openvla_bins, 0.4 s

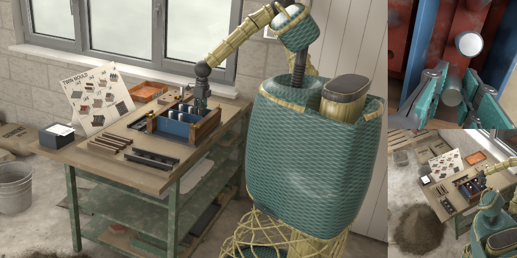R 31 -88 2046, -6 90 43, 44 -37 82, 23. Base. Camera 1654, 5 -90 -43

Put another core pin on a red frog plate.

128 129 129 128 128 128 0 128 128 128
